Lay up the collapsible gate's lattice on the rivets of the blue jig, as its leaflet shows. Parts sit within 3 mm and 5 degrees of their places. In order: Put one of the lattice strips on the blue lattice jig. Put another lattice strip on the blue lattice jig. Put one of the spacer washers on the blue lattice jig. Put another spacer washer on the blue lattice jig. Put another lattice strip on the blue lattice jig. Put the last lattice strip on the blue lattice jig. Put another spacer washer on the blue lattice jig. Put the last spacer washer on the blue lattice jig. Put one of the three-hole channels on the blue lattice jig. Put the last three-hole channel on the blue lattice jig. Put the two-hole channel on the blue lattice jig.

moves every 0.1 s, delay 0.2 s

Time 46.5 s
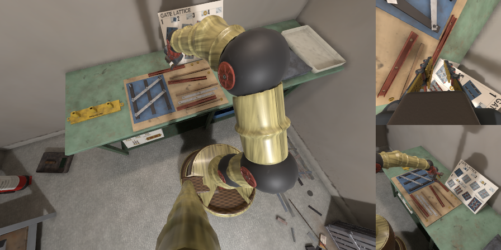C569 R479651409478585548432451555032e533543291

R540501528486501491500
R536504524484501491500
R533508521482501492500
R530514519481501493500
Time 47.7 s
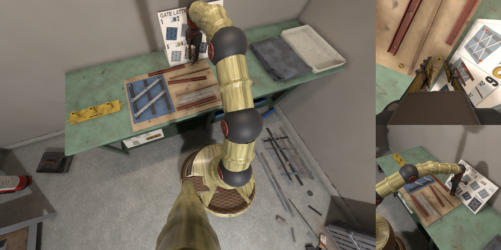C569 R511664432500600500425500566032e533568332

hold
R499505500
R498511500
R499514499
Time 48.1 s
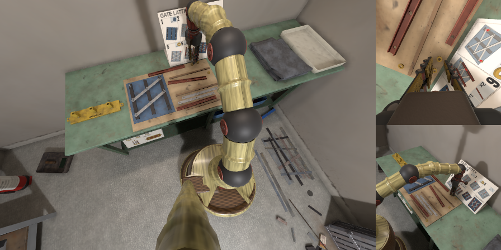C569 R511664432500600500425500566032e533568332

R500512499
R501509499
R501507499
hold
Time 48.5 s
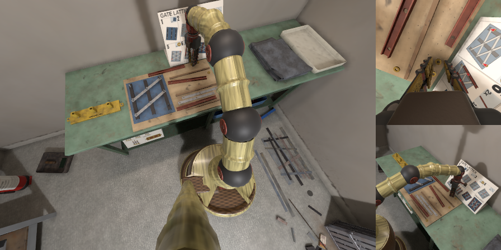C569 R510670432501600500425501566032e532570333

hold
R501499499
hold
R501499499500500501480
hold
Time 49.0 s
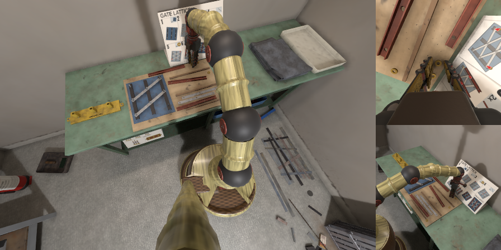C569 R510672432501600500425500566032e532571334

hold
hold
hold
hold
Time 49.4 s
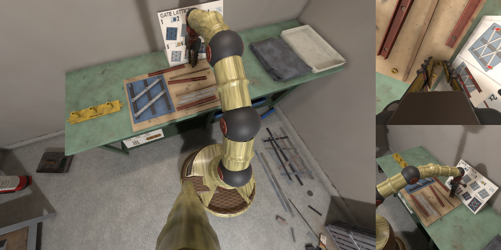C569 R511672432500600500425500566024e532571334

hold
hold
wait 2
R501487499
R501475498501501500500
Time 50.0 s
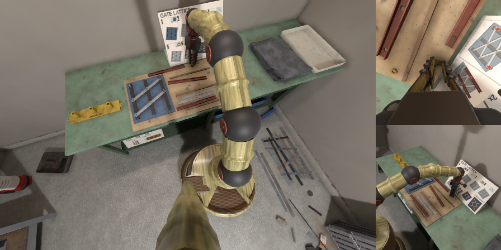C569 R510672432500600500425500566018e533571334

R500464497508501502500
R498462493515501503500
R494463485518501505500
R490469477518501505500
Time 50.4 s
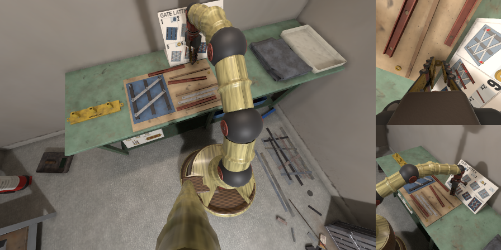C569 R510664432499600504426496567018e533565329

R488479471518501506500
R486486466518501507500
R483492460516501508500
R482495455513501508500
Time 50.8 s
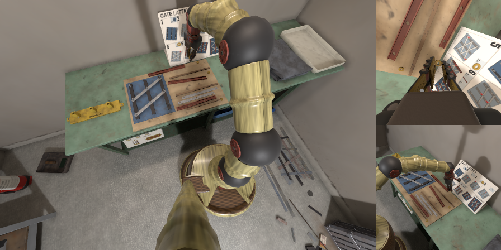C569 R506652424492595531428473564018e536548307

R480498452507501506500
R480499449501501505500
R479499448497501505500
R479499448496501505500
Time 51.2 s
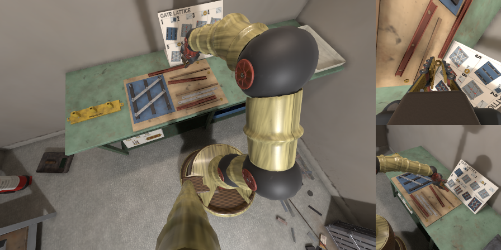C569 R499651406484586549433454558018e539540285

R479498448495501504500
R479498447494501504500
R479499448490500502500
R480499450487500499500
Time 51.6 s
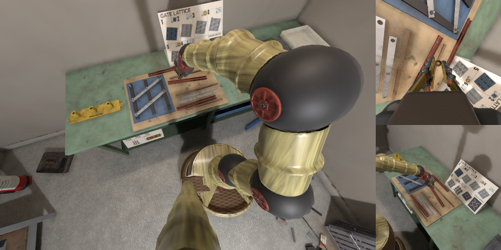C569 R490651385480586547437452561018e541536271

R482500455483501496500
R484502458481502494500
R485505460481502492500
R486509461482501491500
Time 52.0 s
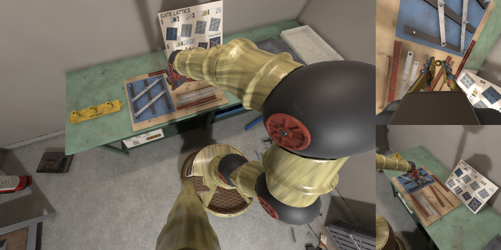C569 R481651364481593533438463569018e542534265

R489514468485501492500
R492518476487501493500
R496516486490501494500
R499512494494501496500
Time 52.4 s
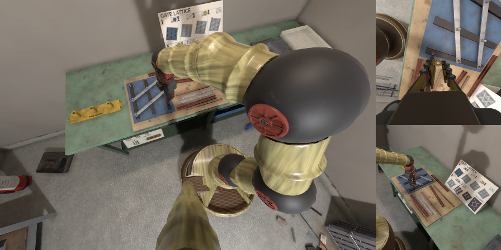C569 R476655348493599510437488577018e536535269

R500506498497501498500
R501501498
hold
hold
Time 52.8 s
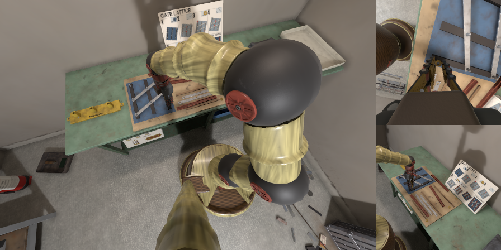C569 R474661345500600500438500578018e531537275

hold
R501500500
R500502500
R500503500
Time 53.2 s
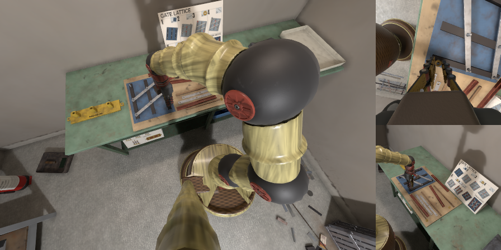C569 R474661345500600500438500578018e531537275

R501504500
R501504499
R501504499
R501504499
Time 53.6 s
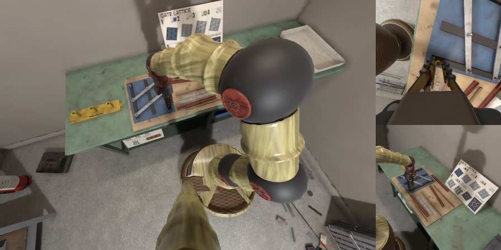C569 R474663345500600500438500578018e530537276

R501504499
R501504499
R501504499
R501505499
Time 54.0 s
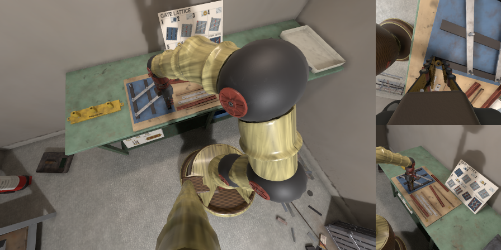C569 R474666345500600500438500578018e529538277

R501504499
R501502499
hold
hold
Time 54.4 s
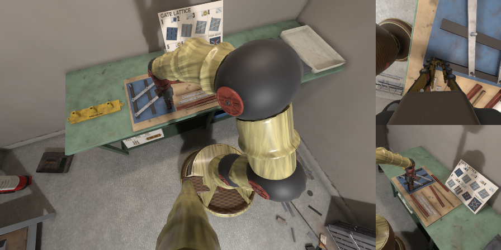C569 R474668345500600500438500578018e529539278

R501499499500499500510
R501499499500499500509
hold
hold
hold
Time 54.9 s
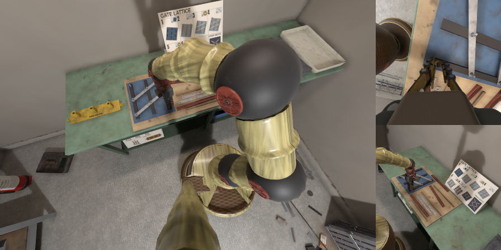C569 R474668345500600500437500578018e529539278

hold
R501493499
R501482499
R503470502504502503500
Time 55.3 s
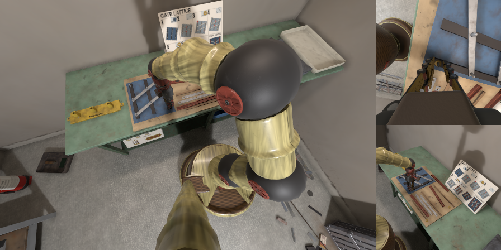C569 R474668345500600500437500578026e529539278

R508463507509505507500
R516465515513506510500
R523474523514507511500
R527485528515507510500
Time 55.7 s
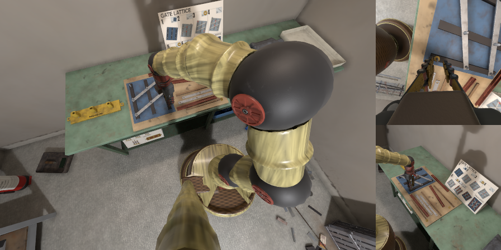C569 R476658346496600506440493579027e535535271

R528492530516507509500
R530496532515507508500
R534497535514508506500
R538498538510509503500
